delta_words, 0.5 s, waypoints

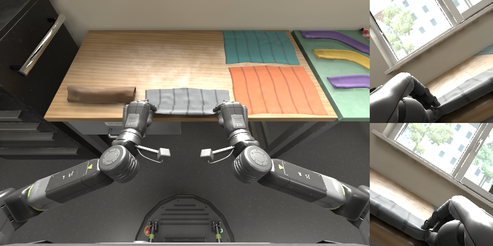R 114 458 315, -14 74 66, 1 -66 75, 0, tips 15 41 125, 26 49 125, 3 50 127, -13 47 122, -27 49 109. L -111 458 317, 14 74 65, 1 66 -75, 0, tips 14 -41 124, 23 -51 126, 5 -51 127, -13 -47 122, -28 -49 109. Base. Head 0 52. Camera 1272, 0 86 51, 100 0 0

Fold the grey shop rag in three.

R right 2 up 19 away 30 tipnear 17t502524490i494487494m502491495r500500500l500501500 L left 2 up 18 away 29 tipnear 18 open 1t503477490i496514494m500510495r500499500l501500500 B500500500 E499500
